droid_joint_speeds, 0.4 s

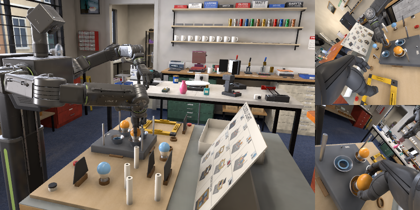R joints 91 30 -98 71 129 -70 -74, 550 -76 108, 0 0 -100, -30 95 0, 46, tips 13 10 104, 20 68 105, 5 69 106, -8 34 55, -18 32 49. L joints 126 62 -113 114 104 -55 7, 491 196 249, 0 0 -100, -73 68 0, 49, tips 13 -9 104, 20 -70 105, 5 -70 106, -8 -34 55, -18 -32 50. Torso joints 737. Base. Camera 860 -964 476, -23 94 -26, 97 25 3

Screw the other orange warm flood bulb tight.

[0.00, 0.00, 0.01, -0.01, 0.00, 0.00, 0.00, 0.45, 0.000, 0.002, 0.000, 0.000, 0.000, 0.000, 0.002, -0.003, -0.002, 0.000, 0.000, 0.000, -0.001, 0.003, 0.004, 0.00, 0.00, 0.00, -0.01, 0.00, 0.00, -0.01, 0.39, 0.000, 0.000, 0.000, 0.000, 0.000, 0.000, 0.000, 0.000, 0.000, 0.000, 0.000, 0.000, 0.000, 0.000, 0.000, 0.000, 0.000, 0.000, 0.000]
